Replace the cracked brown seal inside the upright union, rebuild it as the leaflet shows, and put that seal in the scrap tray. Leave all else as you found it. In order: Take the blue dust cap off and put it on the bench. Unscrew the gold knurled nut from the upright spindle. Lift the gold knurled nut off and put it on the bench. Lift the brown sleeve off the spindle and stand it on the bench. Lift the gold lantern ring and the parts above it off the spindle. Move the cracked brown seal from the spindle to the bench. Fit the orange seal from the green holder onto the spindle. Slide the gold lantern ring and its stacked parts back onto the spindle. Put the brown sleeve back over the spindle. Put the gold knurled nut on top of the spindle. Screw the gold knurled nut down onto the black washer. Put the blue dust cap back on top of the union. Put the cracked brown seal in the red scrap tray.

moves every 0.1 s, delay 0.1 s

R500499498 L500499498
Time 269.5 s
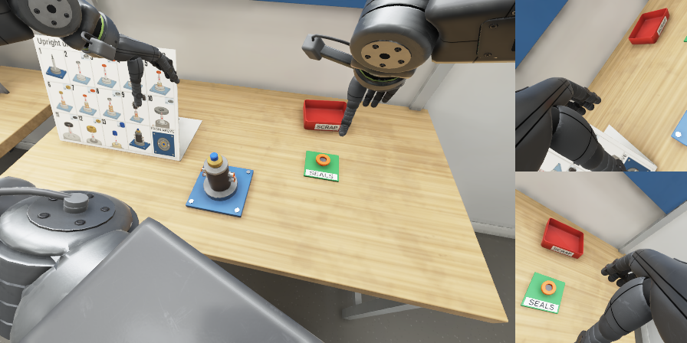C554 R543563329500600500554500584080t513490603i518589604m503590605r489590602l476588586e579498253 L449567353500600500446500416081t513510603i518411604m503410605r489410602l476412586e389521275

B500500503
B499501512
B498501524
B496502536
B495503547
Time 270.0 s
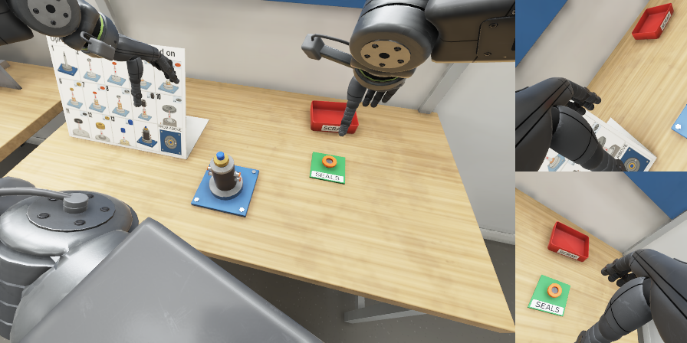C554 R543563328500600500554500584080t513490603i518589604m503590605r489590602l476588586e579498252 L448567353500600500446500416081t513510603i518411604m503410605r489410602l476412586e390521276

L500499498 B494504557
B493504566
R501500499 B492504573
B492504578
B492504582
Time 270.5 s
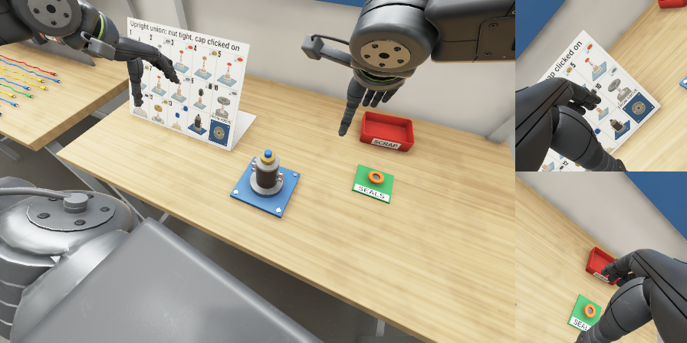C554 R543563328500600500554500584080t513490603i518589604m503590605r489590602l476588586e580498251 L448568353500600500446500416081t513510603i518411604m503410605r489410602l476412586e391521278

B491504583
B491504583
B492504580
B493504576
B493504569
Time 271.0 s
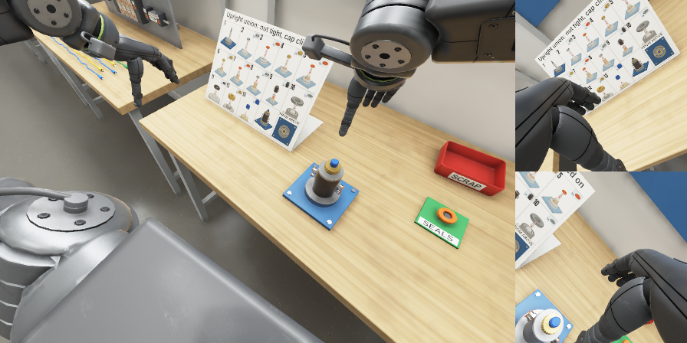C554 R543563328500600500554500584080t513490603i518589604m503590605r489590602l476588586e581498251 L449567353500600500446500416081t513510603i518411604m503410605r489410602l476412586e392521278

B493504562
B494503552
B496502542
B497501530
B498501518
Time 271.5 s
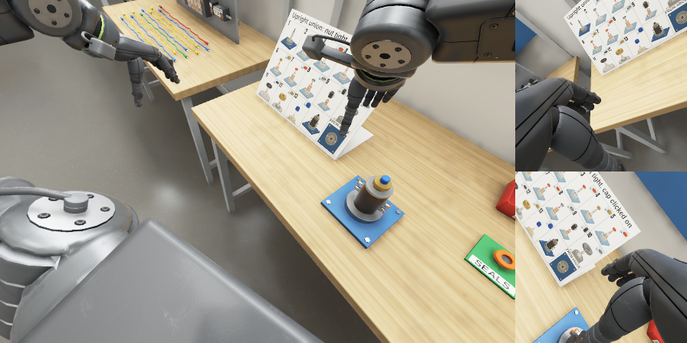C554 R543563329500600500554500584080t513490603i518589604m503590605r489590602l476588586e580498253 L449567353500600500446500416081t513510603i518411604m503410605r489410602l476412586e391521276

hold
hold
hold
hold
hold
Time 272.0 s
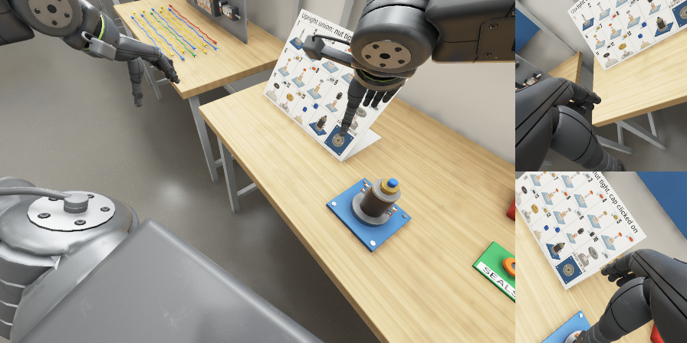C554 R543563329500600500554500584080t513490603i518589604m503590605r489590602l476588586e579498253 L449568353500600500446500416081t513510603i518411604m503410605r489410602l476412586e389521275

L501500498
L505503498499501499500e498506505
L513510498498504497500e496516513
L526518498496507495500e494530525
L541525496495511494500e496543539
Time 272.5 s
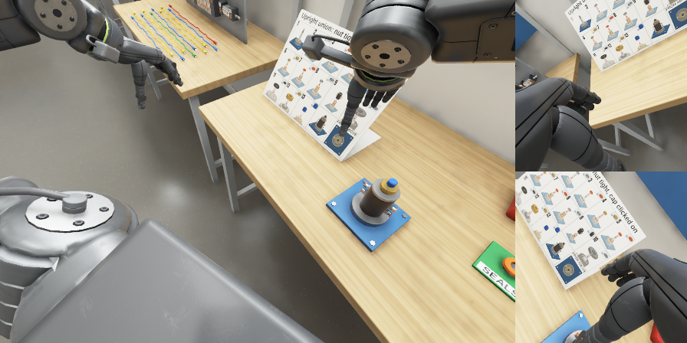C554 R543563329500600500554500584080t513490603i518589604m503590605r489590602l476588586e579498254 L452570353503600498443500418081t513510603i518411604m503410605r489410602l476412586e388526279

L557528494495516494500e502551552
L572526490496520495500e511554562
L583521485498524496500e524550570
L588513479500525499500e536542572
L587506475504526501500e545531569
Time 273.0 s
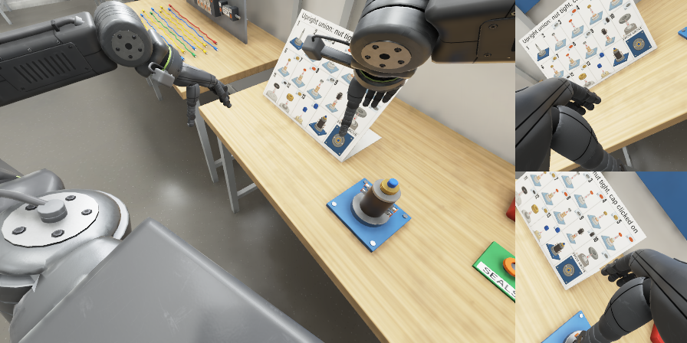C554 R543564328500600500554500584080t513490603i518589604m503590605r489590602l476588586e579498253 L478580349508599490424499435081t513510603i518411604m503410605r489410602l476412586e391543298

Re499500502 L579500472506524503500e550519561
L566497472508521503500e547509550
L549495476508516503500e540501537
L532495483506511502500e528499524
L516497490504505501500e515498512
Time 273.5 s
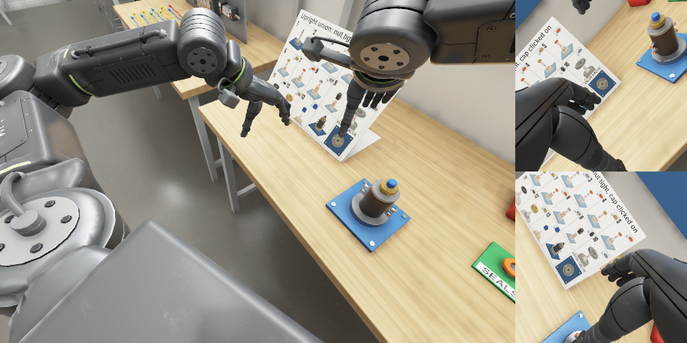C554 R543564328500600500554500584080t513490603i518589604m503590605r489590602l476588586e579498253 L506581339501600498408500461081t513510603i518411604m503410605r489410602l476412586e410552323

hold
L501499498
hold
hold
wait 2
L500499498
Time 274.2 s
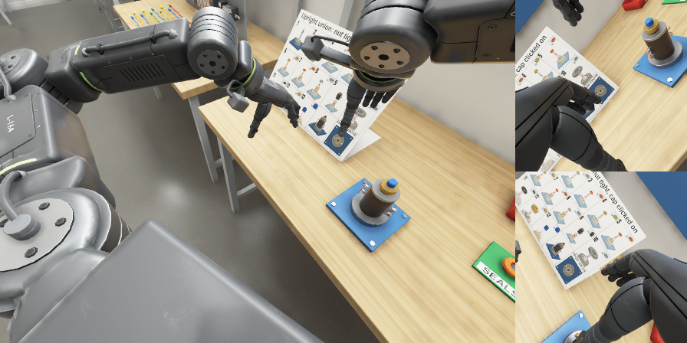C554 R543564328500600500554500584080t513490603i518589604m503590605r489590602l476588586e579498253 L509580338500600500407500464081t513510603i518411604m503410605r489410602l476412586e414551326

L500498497
hold
hold
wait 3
Li501500500r500513501l500504502
Li502500500m501500500r500537494l502524506
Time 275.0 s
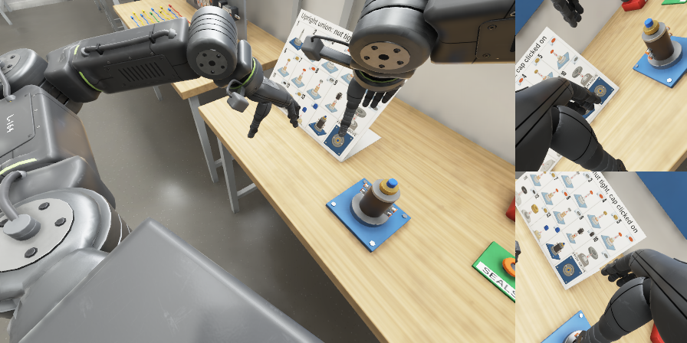C554 R543564328500600500554500584080t513490603i518589604m503590605r489590602l476588586e579498253 L509580338500600500407500464081t513510603i518411604m503410605r489410602l476412586e414551326

Lm502500500r502553471l505549493
Lr502540456l506550469
Lr502519464l504528462
Lr501503483l501507474
Lr500500497l500499489
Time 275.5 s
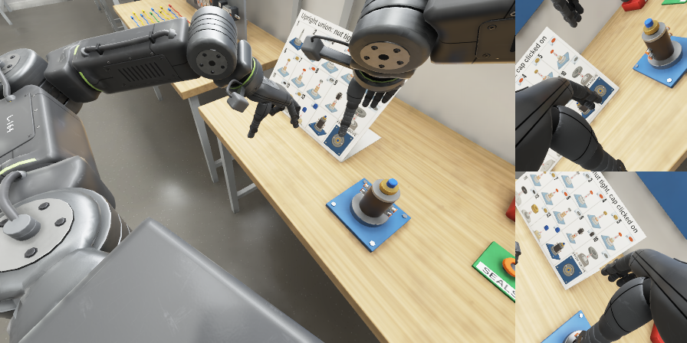C554 R543564328500600500554500584080t513490603i518589604m503590605r489590602l476588586e579498253 L509580338500600500407500464081t513510603i520411604m505410605r491466563l482468562e414551326

Lr500500496l500499495
hold
Ri501500500r500487501l500496502 Lr500500498
Ri502500500m501500500r500463494l502476506 Lr500500499
Rm502500500r502447471l505451493
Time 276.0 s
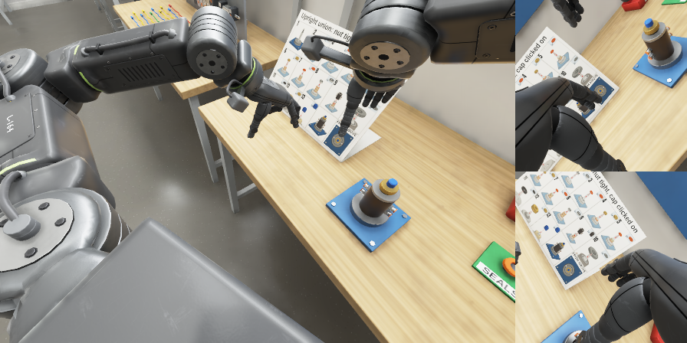C554 R543564328500600500554500584080t513490603i518589604m503590605r489587603l476587586e579498253 L509580338500600500407500464081t513511603i520411604m505410605r492467556l482467550e414551326

Rr502459456l506450469
Rr502483464l504472462
Rr501497483l501493474
Rl500501489
R501500498t500501500i500496501m500498500r500500496l500501495 Lt500498500i500504501m500502500
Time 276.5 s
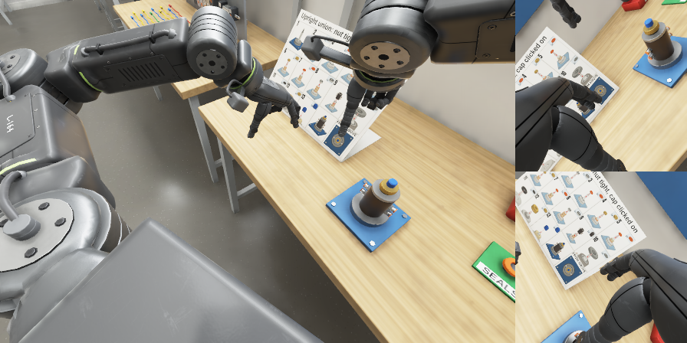C554 R543564328500600500554500584080t513489603i520589604m505590605r492534560l482532555e579498253 L509580338500600500407500464081t513511603i520411604m505410605r492467556l482467550e414551326

R505503496500498500500t500507501i500490501m500493500 L502500498500502500500t500493501i500510501m500507500
R511508493500495500500t500512501i500486501m500488500 L503501497500505500500t500488501i500514501m500512500
R522517487500490500500t500515501i500488500m500488500 L506502497500510500500t500485501i500512500m500512500
R533526482500486500500t500513500i500489500m500488500 L509502496500514500500t500487500i500510500m500512500
R542534478500482500500t500512500i500489500m500488500 L511503496500518500500t500495500i500504500m500506500
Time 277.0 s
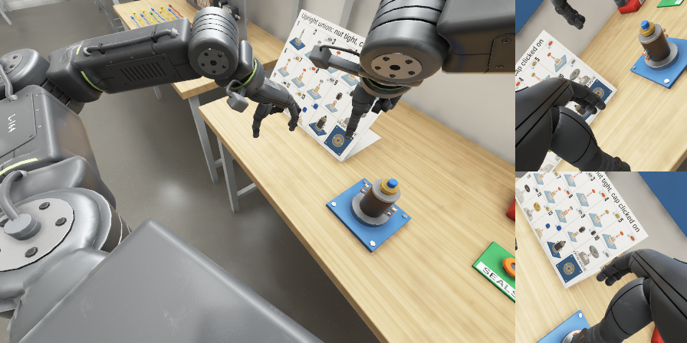C554 R546566327500600500550500587063t513501605i520575606m505579605r492534556l482533550e583499252 L510581338500600500405500468063t513499605i520425606m505422605r492467556l482467550e415551326

R546538475500480500500t500507500i500496500m500488500e549522471 L512504495500521500500t500495500i500504500m500505500
R546538475500480500500t500506500i500495500m500495500e546524469 L513504495500522500500t500496500i500501500m500501500
R543536475500481500500t500501500i500499500e542525468 L512504495500522500500t501484498i500506499m500506499r500499498l501500499
R534529480500484500500t501515498i500491499m500494499r500500498l501500499e533523473 L512504495500522500500t500499500i501500500m500501500r500499500l501500500
R525522485500488500500t500502500i500499500m500498500r500500499l501500500e524518480 L512504495500522500500m500502500
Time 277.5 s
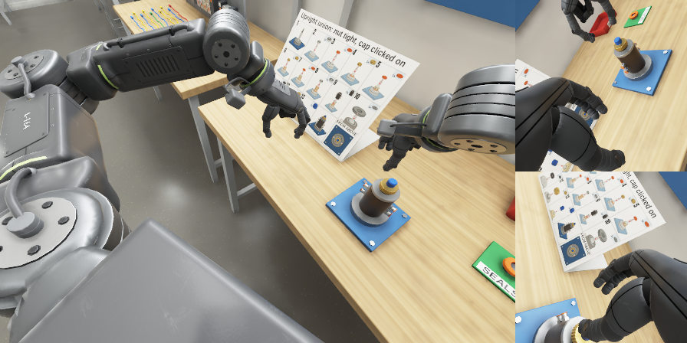C554 R564581318500600500525500597040t513513605i520565606m505566605r492534556l482533550e602508240 L514582336500600500400500497044t513487604i520432605m505430605r492466555l482467550e419553329

R515512491500493500500t500512498i500493499m500493499r500500499l500500499 L513504495500522500500i500498500r500500501
R507505495t499495500i500503500m500501500r500500501l500499500 L512504496500522500500
Rm500502500 L512505496500522500500
Rt500493501 L512505495500522500500
L512504495500521500500
